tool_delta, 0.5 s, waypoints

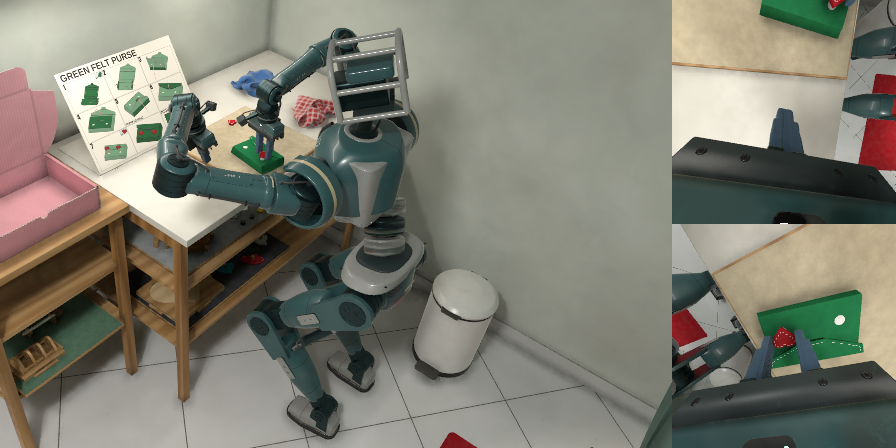R -67 1091 1600, -1 100 0, -73 0 68, 30. L -227 1056 1484, 22 94 25, 74 0 -67, 0. Base. Camera 1154, 9 64 76, 99 -14 0

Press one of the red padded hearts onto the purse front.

R499500516500500500470 L500500500500500500501 B500500500
